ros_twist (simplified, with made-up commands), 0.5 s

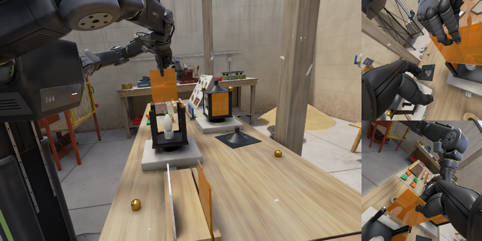R 431 163 326, 0 14 -99, -12 98 14, 0, tips 12 33 104, 20 42 105, 5 43 104, -8 35 47, -18 35 43. L 462 281 302, 0 0 -100, -90 44 0, 48, tips 13 -9 105, 20 -69 105, 5 -69 105, -8 -34 55, -18 -33 50. Base. Camera 529 -568 339, -5 96 -28, 100 3 -8

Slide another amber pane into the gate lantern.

right_twist: {linear: {x: 0.001, y: 0.001, z: -0.026}, angular: {x: -0.01, y: -0.01, z: -0.01}}
right_gripper: {position: 0.000}
right_thumb: {thumb_x: -0.002, thumb_y: -0.001, thumb_z: 0.002}
right_index: {index_x: 0.000, index_y: 0.000, index_z: 0.000}
right_middle: {middle_x: -0.001, middle_y: -0.001, middle_z: 0.002}
right_ring: {ring_x: 0.000, ring_y: 0.003, ring_z: 0.000}
right_little: {little_x: 0.000, little_y: 0.000, little_z: 0.000}
left_twist: {linear: {x: 0.000, y: 0.000, z: 0.000}, angular: {x: 0.00, y: 0.00, z: 0.00}}
left_gripper: {position: 0.048}
left_thumb: {thumb_x: 0.000, thumb_y: 0.000, thumb_z: 0.000}
left_index: {index_x: 0.000, index_y: 0.000, index_z: 0.000}
left_middle: {middle_x: 0.000, middle_y: 0.000, middle_z: 0.000}
left_ring: {ring_x: 0.000, ring_y: 0.000, ring_z: 0.000}
left_little: {little_x: 0.000, little_y: 0.000, little_z: 0.000}
cmd_vel: {linear: {x: 0.000, y: 0.000}, angular: {z: 0.000}}
